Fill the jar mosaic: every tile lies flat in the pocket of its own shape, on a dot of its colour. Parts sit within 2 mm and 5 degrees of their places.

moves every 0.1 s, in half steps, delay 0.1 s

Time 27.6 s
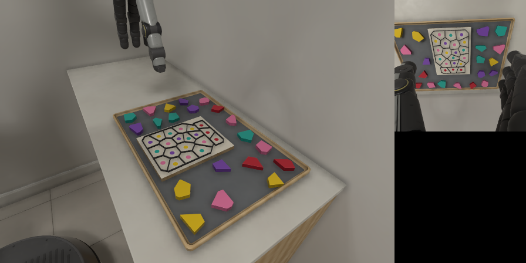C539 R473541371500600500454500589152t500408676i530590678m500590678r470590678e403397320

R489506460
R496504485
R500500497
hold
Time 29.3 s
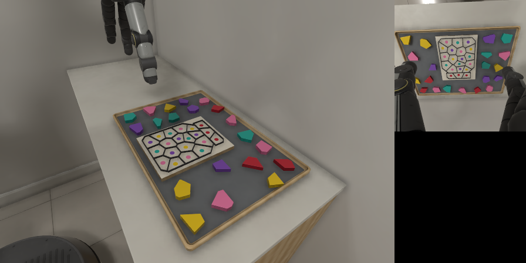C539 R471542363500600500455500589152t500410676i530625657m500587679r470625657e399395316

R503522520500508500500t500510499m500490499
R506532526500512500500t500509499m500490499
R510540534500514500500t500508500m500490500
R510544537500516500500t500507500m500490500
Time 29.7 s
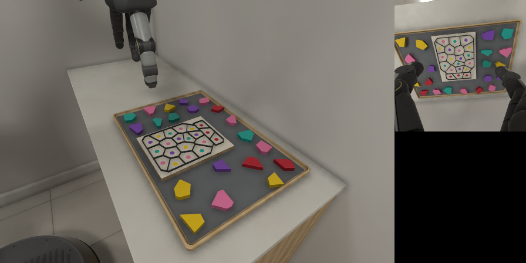C539 R472548368500600500461500592129t500422676i530625657m500574678r470625657e404397319

R510544537501516498500t500506500m500489500
R508544537501516498500t500507500m500489500
R507544539500514500500t500507500m500489500
R509544539501514498500t500508499m500489500
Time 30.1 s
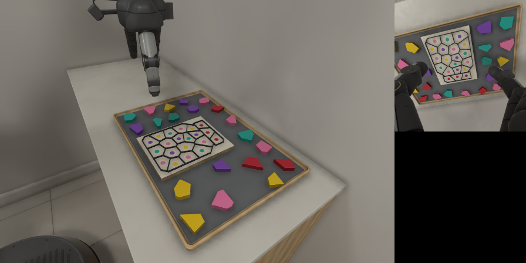C539 R474557376500600499473500596108t500429676i530625657m500561678r470625657e411403327

R510544537501516498500t500509499m500489500
R509544536500516500500t500509500m500489500
R509544539500516500500t500509500m500489500
R509544539501516498500t500509500m500488500
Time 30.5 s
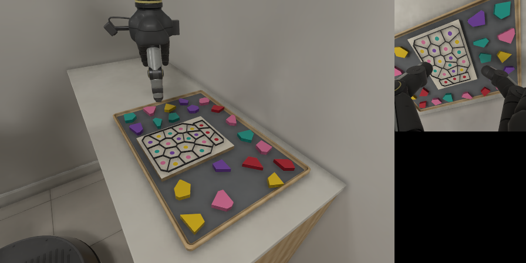C539 R477567384500600499484501599085t500439676i530625657m500548678r470625657e418409335

R509544539501516498500t500509500m500488500
R508544537503514500500t500509500m500488500
R510544537503514500500t500510500m500495500
R509544536500516500500t500511500m500495500
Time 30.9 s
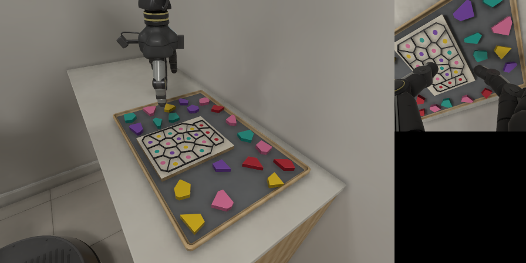C539 R479576393500600500495500600061t500449676i530625657m500533678r470625657e424416343

R508544537500516500500t500512500m500496500
R508544537500514500500t500512500
R510544537501514498500t500512500
R509544539501516498500t500504499i500499501m500492498r500499501
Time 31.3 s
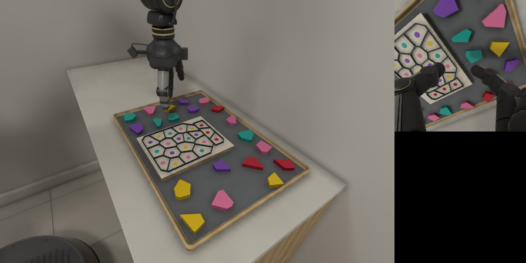C539 R481586400499600500507500600044t500462676i530625657m500529678r470625657e428424352

R508544537501516498500t500512497i500494505m500479494r500494506
R508540533501514498500t500502500i500501500m500501500r500501500
R507534527500512500500t500504500i500501500m500501501r500500499
R505524521500510500500t500499501i500503497m500512503r500502498
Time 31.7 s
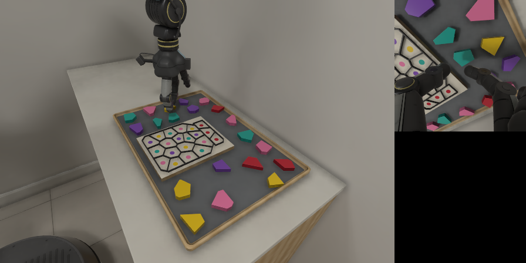C539 R483595408500600500518500598027t500470675i530623659m500520676r470623658e431432360

R503514512i500501499r500502498
R501508506501502498500i500501499m500505501
R500506503i500504496
R500506500i500504496r500504496
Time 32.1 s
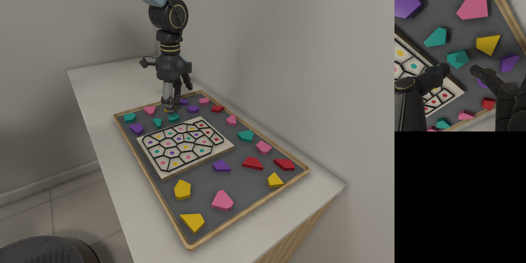C539 R484598410500600500522500598035t500470675i530622659m500528678r470622659e432436364

R500502500
hold
hold
R500502500i500504496
R500514500
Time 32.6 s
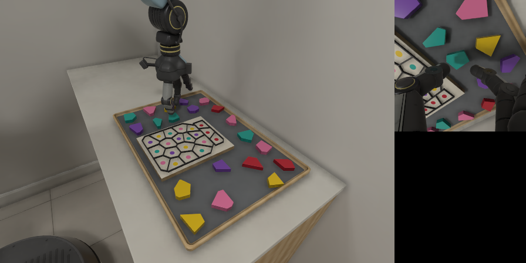C539 R484599410500600500522500598036t500470675i530622659m500528678r470622659e432437364

R498526499
R498528499
R500520500
R500510500
